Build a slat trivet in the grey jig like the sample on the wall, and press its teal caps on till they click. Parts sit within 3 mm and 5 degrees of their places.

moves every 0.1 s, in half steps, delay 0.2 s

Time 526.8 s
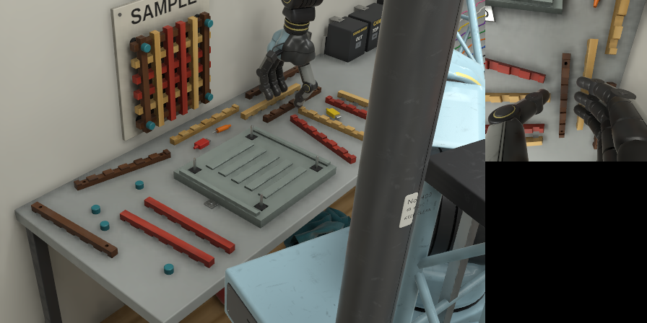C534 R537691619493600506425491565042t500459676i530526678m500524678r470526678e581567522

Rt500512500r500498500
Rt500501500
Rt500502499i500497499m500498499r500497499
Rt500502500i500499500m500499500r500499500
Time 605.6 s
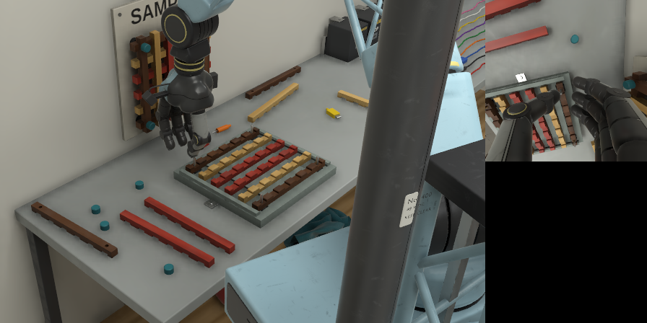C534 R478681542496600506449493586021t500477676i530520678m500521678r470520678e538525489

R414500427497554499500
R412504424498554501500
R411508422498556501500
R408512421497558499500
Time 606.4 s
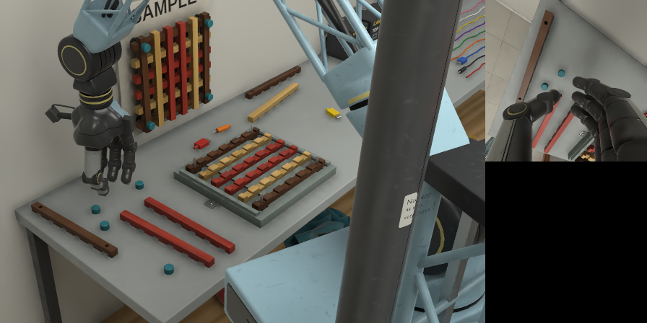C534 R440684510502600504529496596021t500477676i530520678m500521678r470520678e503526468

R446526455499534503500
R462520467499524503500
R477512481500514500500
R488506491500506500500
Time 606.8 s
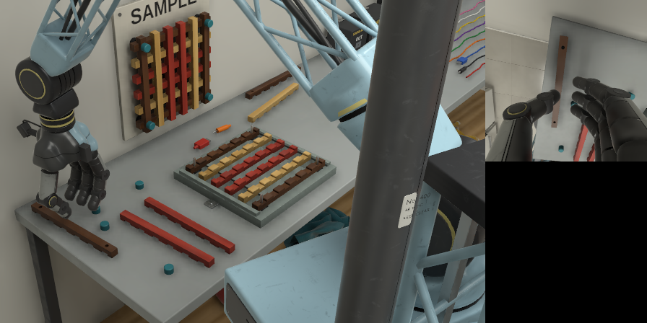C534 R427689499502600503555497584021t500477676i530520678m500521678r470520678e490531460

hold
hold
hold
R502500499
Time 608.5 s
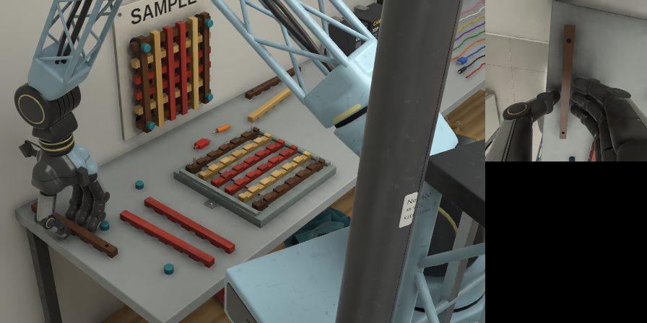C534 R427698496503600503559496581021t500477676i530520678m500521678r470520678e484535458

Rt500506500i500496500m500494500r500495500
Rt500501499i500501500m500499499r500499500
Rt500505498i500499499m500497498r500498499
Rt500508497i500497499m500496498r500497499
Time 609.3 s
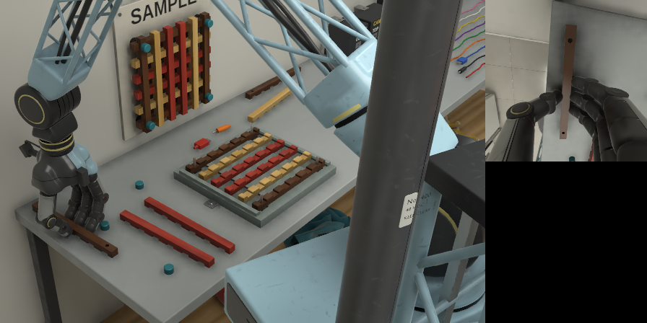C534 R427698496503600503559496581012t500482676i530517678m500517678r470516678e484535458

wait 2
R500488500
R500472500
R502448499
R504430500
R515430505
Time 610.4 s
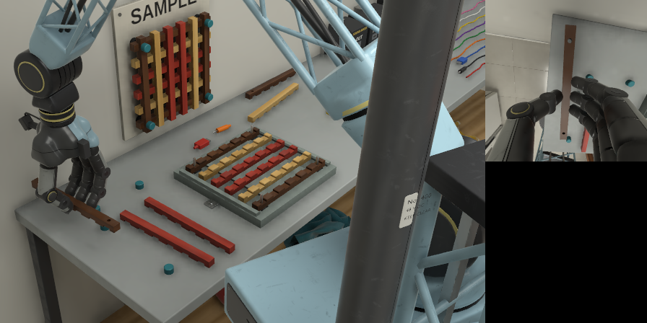C534 R430682497502600504559496581012t500482676i530517678m500517678r470517678e493525454

R613490552499504498500
R618496552499504498500
R618500552499504498500
R619504554500504500500
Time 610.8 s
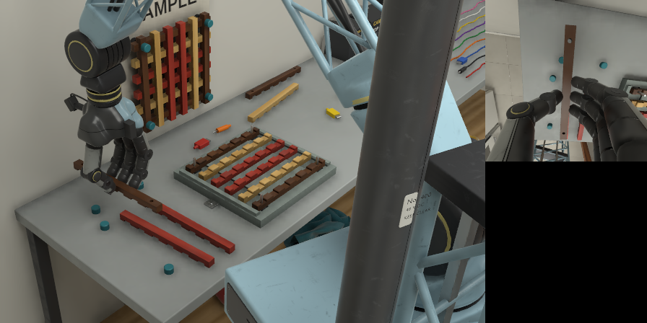C534 R451678506502600504561496579012t500482676i530517678m500517678r470517678e505518458

R616508553500504500500
R616510553499504498500
R612512550501504497500
R600518544
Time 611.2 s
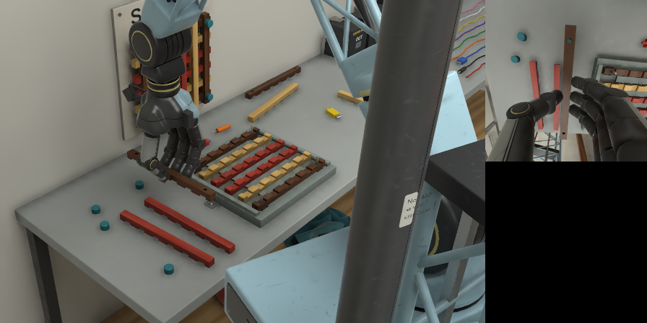C534 R476679517502600503563496577012t500482676i530517678m500517678r470517678e518514464

R581518536502502499500
R556516525e529506527
R534510515500502500500e520504518
R516504507
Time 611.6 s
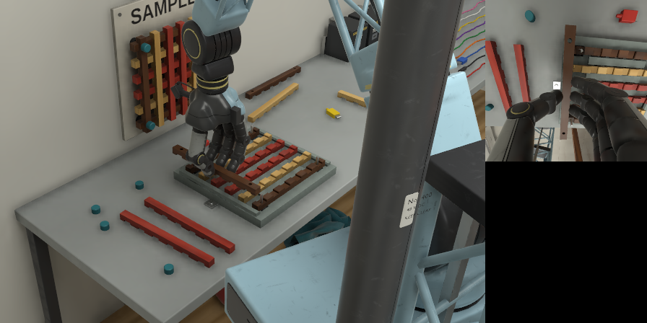C534 R497682526503600504565496576012t500482676i530517678m500517678r470517678e526514471

hold
hold
hold
R500500500
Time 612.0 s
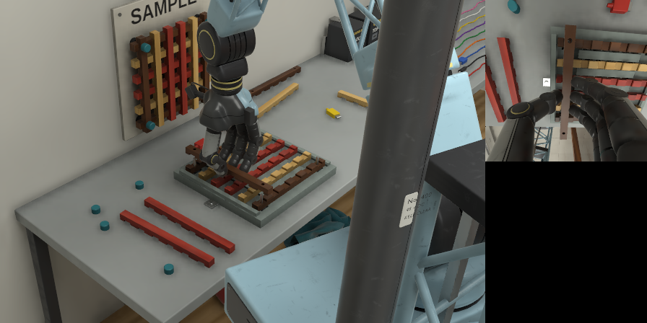C534 R502683528503600503565496576012t500482676i530517678m500517678r470517678e529515474

R499502498
R499506498502502499500
R499508498
R499508498
R500508500
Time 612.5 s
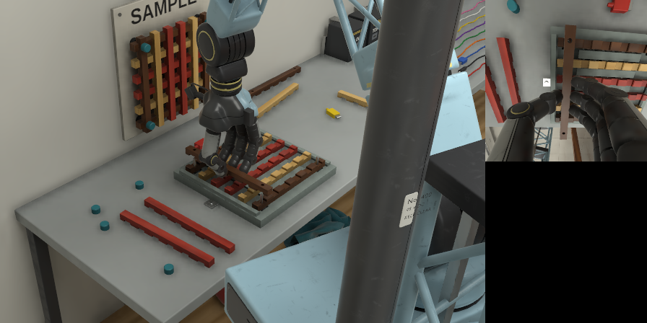C534 R501684528503600504566495575012t500482676i530517678m500517678r470517678e528515473

R500510500
R500510500
R503510501
R503510501
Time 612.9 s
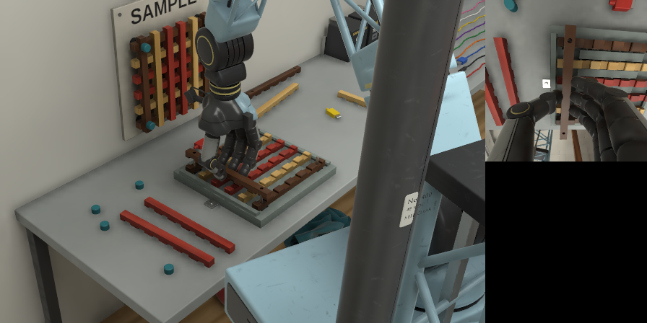C534 R501686527503600504566495575012t500482676i530517678m500517678r470517678e527516474

R500510500
R500510500
R500510500
R500510500i500494498
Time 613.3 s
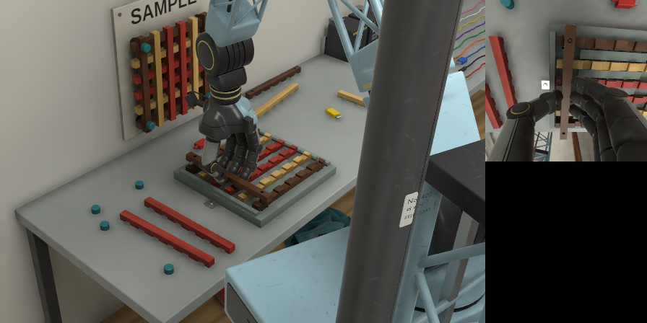C534 R501688528503600504566495575012t500482676i530517678m500517678r470517678e526518476

R500510500
R500500500
hold
hold
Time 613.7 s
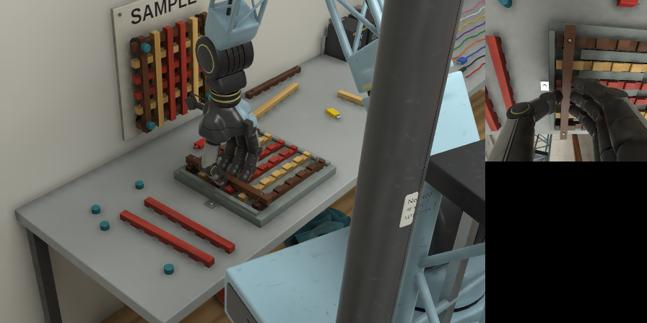C534 R501689528503600504566495575011t500482676i530517678m500516678r470516677e525519476

hold
hold
hold
Rt500507497i500496498m500496499r500497499
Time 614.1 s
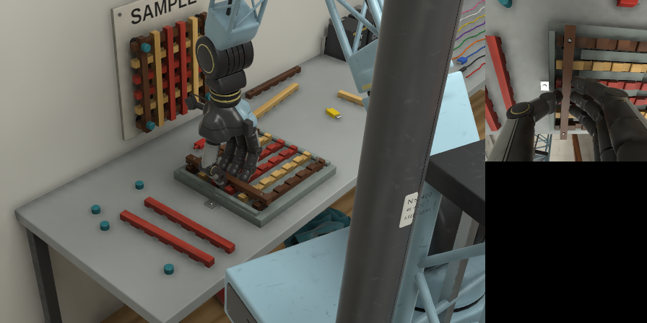C534 R501689528503600504566495575012t500482676i530517678m500517678r470516678e525519476

Rt500502499i500499500m500499500r500499500
Rt500499500i500501500m500501500r500501500
hold
Ri500501500m500501500r500501500
R500500500t500499500i500501500m500501500r500502500
Ri500502500m500502500r500502500
Rt500499500i500502500r500502500
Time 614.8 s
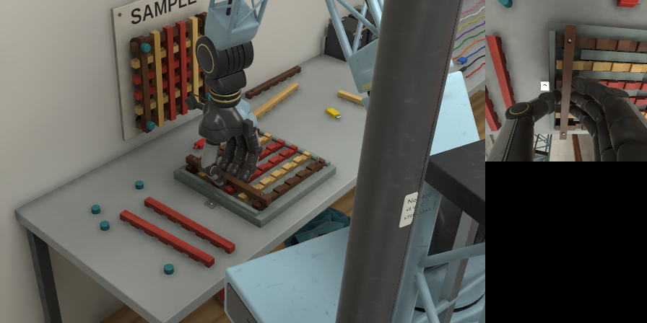C534 R501689528503600504566495575015t500480676i530518678m500518678r470517678e525519476

Rt500499500
R500498500
R500496500
Ri500499500
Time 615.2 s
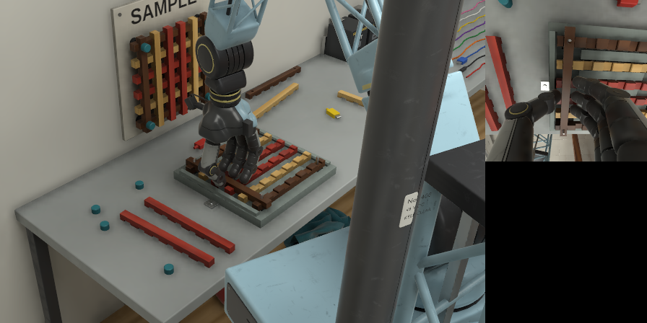C534 R501689528503600504566495575017t500479676i530520678m500520678r470519678e525519476

hold
hold
R500486500t500499499i500501500m500501499r500501500
R503472501
R504460507502496499500t500499500m500501500
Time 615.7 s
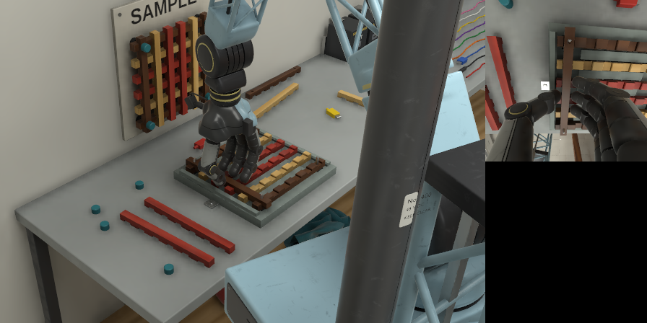C534 R501689528503600504566495575018t500479676i530519678m500520678r470519678e526518476

R507458519500490500500t500499500
R510468541500480500500
R516482563499468498500
R521492585499456498500
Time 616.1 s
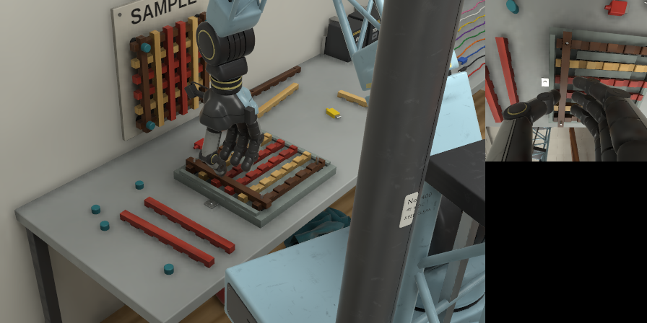C534 R502682529503600505563494577020t500478676i530520678m500521678r470520678e529514472

R525494603500446500500
R530496615501440502500
R532498623501436502500
R531500625500434500500
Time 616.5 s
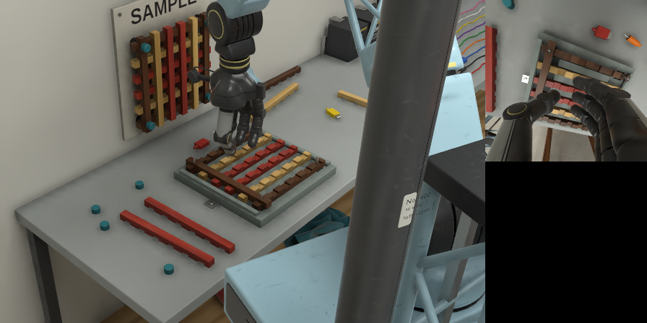C534 R506679546503600505537494593020t500477676i530520678m500521678r470520678e537518481

R531502625500434500500
R531506625501434502500
R531510625501434502500e568574574
R532516627501434502500e563586572
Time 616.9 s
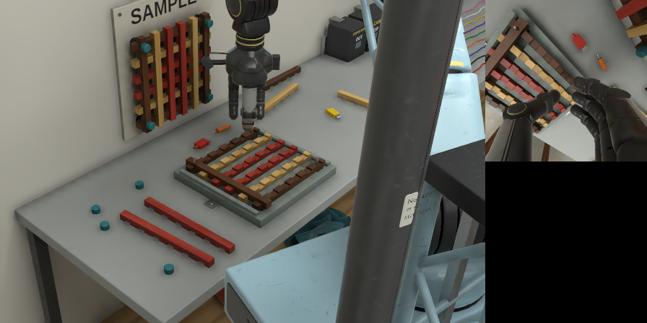C534 R513679572500600505491495599020t500477676i530520678m500521678r470520678e551528496

R533522624503436501500e553594571
R530530615503440501500
R525532603503444501500
R520534586503454501500
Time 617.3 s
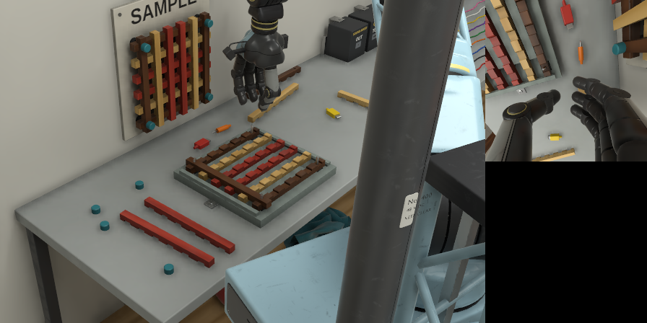C534 R519682598497600503446496584020t500477676i530520678m500521678r470520678e563546511

R516530567502466499500
R509522543502478499500
R503514526503486501500
R502506511
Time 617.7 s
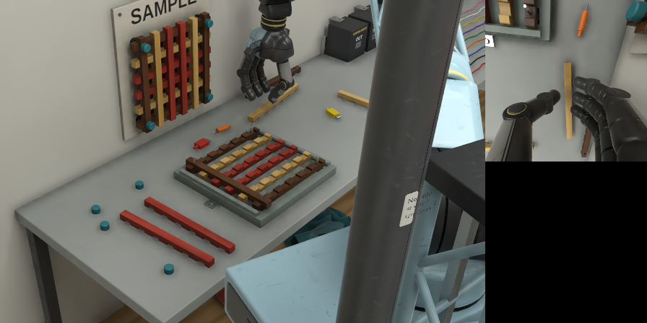C534 R525688617496600502421496561020t500477676i530520678m500521678r470520678e568565522

R501502502502498499500
hold
hold
hold
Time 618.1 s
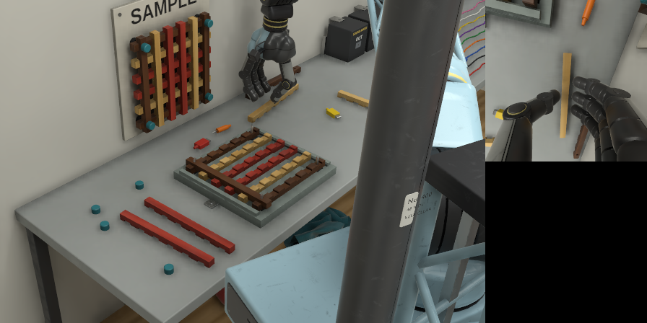C534 R525690620496600502417496556020t500477676i530520678m500521678r470520678e568569523

R498506501
R498514501
R497526499
R499532498
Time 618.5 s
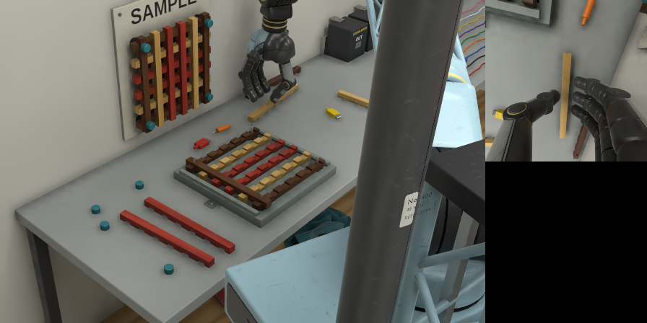C534 R525691620496600502417496556020t500477676i530520678m500521678r470520678e568569524

R499528498500498500500
R500520500
hold
R500502500
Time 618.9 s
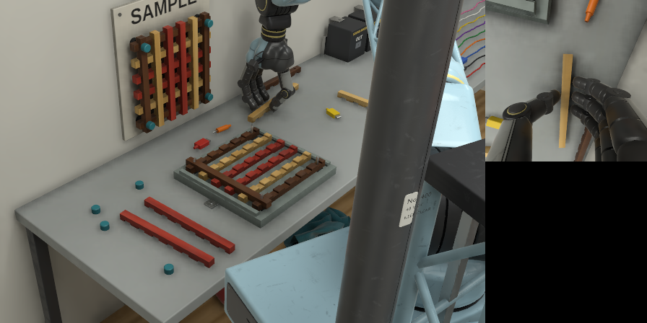C534 R525697620496600502417496555020t500477676i530520678m500521678r470520678e567573525

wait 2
Rt500503500i500497500m500496500r500498500
Rt500505500i500495500m500495500r500496500
Rm500495500
Rt500505500i500495500m500495500r500496500
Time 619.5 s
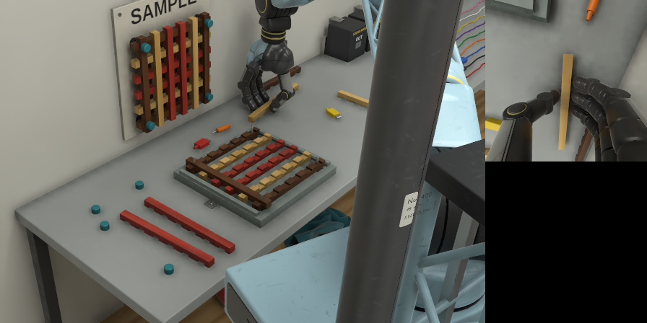C534 R525698620496600502417496555019t500478676i530520678m500520678r470520678e567573525

Rt500499500i500501500m500499500r500496501
Rt500502499i500499499m500499499r500501500
Rt500506498i500497499m500497499r500499499
Rt500510496i500495498m500495498r500498498
Rt500511496i500494498m500494498r500496498
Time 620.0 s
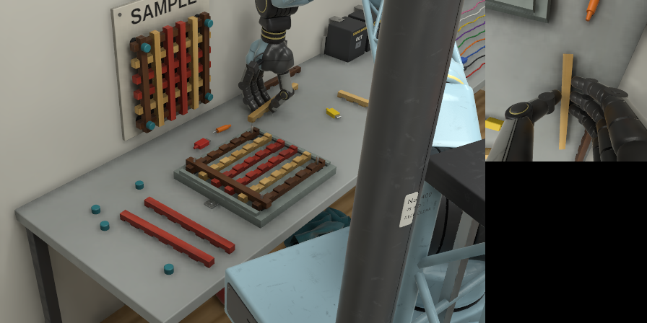C534 R525698620496600502417496555014t500479676i530517678m500517679r470516679e567573525

Rr500495498
hold
hold
R500488500
R500474500
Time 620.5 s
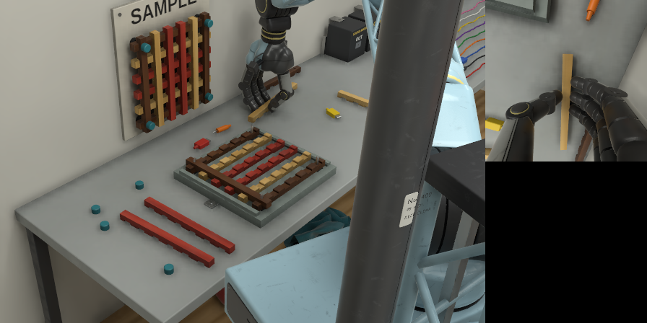C534 R525698620496600502417496555012t500482676i530516678m500516678r470517678e567573525

R500450500
R498436497500502500500
R496438486500508500500
R491450473500518500500
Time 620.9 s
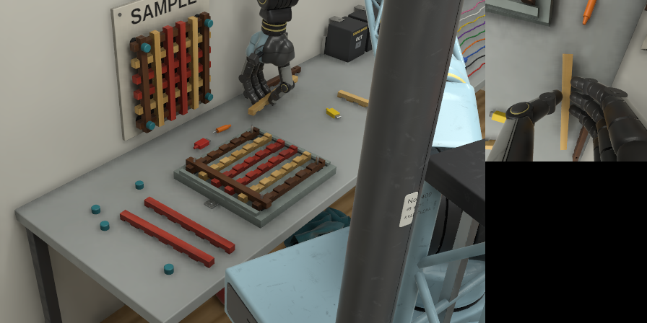C534 R525693620496600503417496555012t500482676i530516678m500516678r470517678e567570524

R486466452498530501500e499444475
R481476435497540502500e496438470
R478484418497550502500e487430461
R472488408497556502500
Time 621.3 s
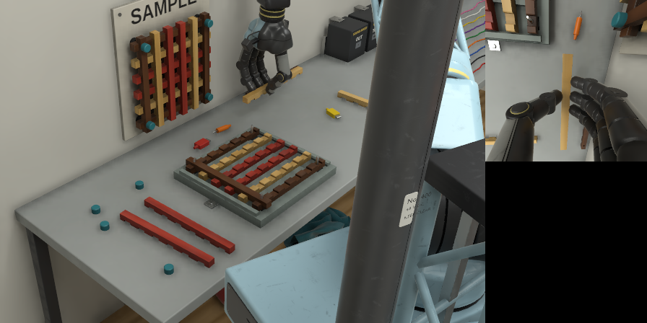C534 R523682613496600503427495568012t500482676i530516678m500516678r470517678e567559519

R470494400497560502500
R471496399498562504500
R471498399498562504500
R471500399498562504500
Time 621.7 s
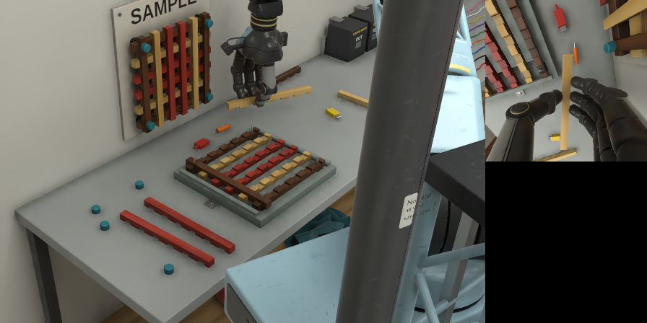C534 R517680596496600503455495589012t500482676i530516678m500516678r470517678e563543510

R471502401498562504500
R472504400498560504500
R471508399498560504500
R471510399499560503500
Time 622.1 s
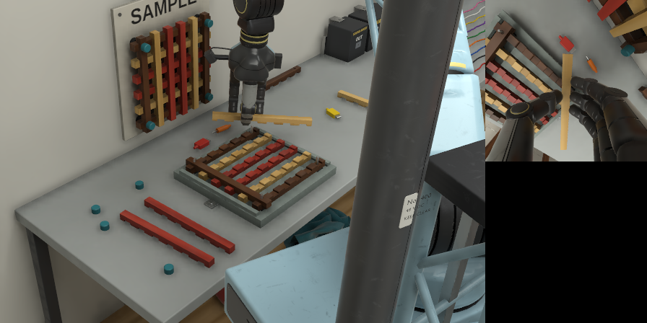C534 R511680573494600506505495600012t500482676i530516678m500516678r470517678e554530498

R471512406498558501500
R473514414498554501500
R479516429501544502500
R484514445501534502500
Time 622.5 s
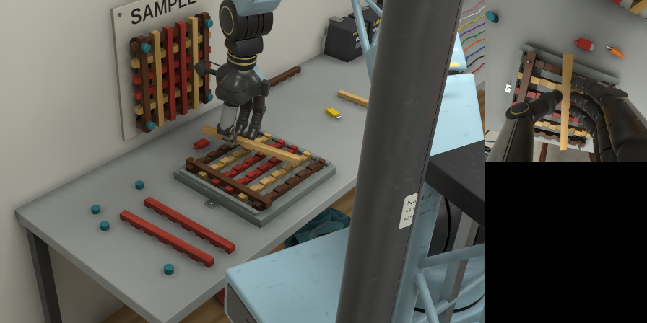C534 R504682552495600508547496588012t500482676i530516678m500516678r470517678e542521487

R488510463500522500500
R494508478499512498500
R498504489
R500500496500502500500
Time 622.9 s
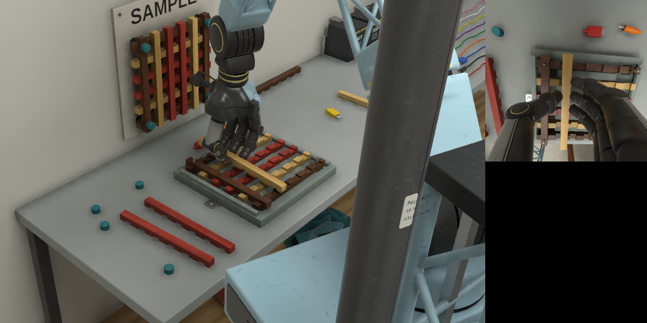C534 R501685542496599510565495576012t500482676i530516678m500516678r470517678e533519480

hold
hold
hold
R497504499500502500500
R496508498501504497500
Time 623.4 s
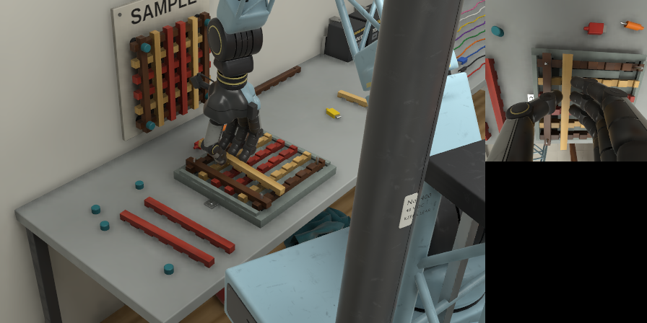C534 R501685541496599510566495575012t500482676i530516678m500516678r470517678e531519479

R496510498
R499510498
R503508501
R500508500
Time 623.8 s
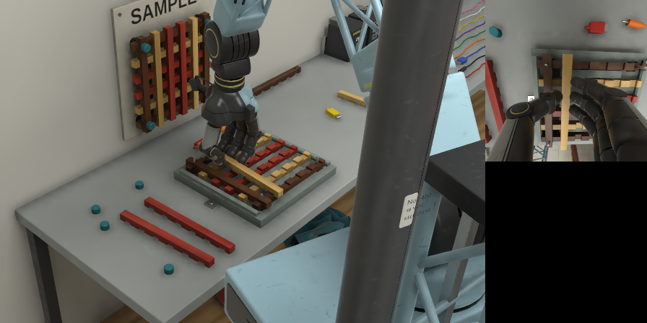C534 R500687541498599510568494573012t500482676i530516678m500516678r470517678e529519479

R498508501e502504508
R500508500e502504508
Re500502504
hold
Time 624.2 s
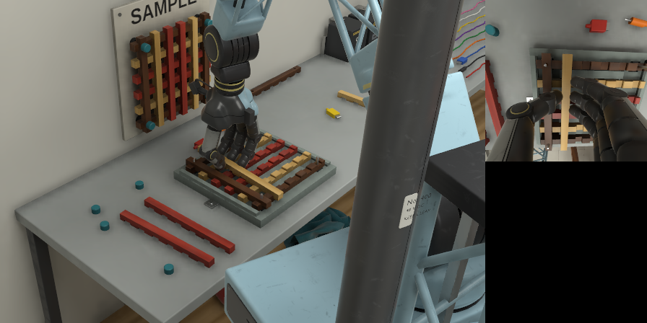C534 R501688541498599510568494573012t500482676i530516678m500516678r470517678e528521480

R499502498
hold
Rt500507498i500497499m500495498r500496499
Rt500502500i500499500m500498500r500499500
